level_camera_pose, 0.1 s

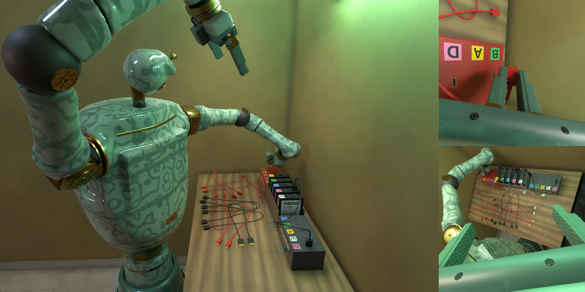R 25 9 628, 39 78 49, 46 29 -84, 110. L 270 547 1255, -32 59 74, 14 -75 65, 15. Base. Camera 700, -1 34 94, 100 2 0
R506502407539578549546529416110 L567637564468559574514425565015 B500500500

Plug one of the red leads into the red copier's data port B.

L568636564469562572497424565000
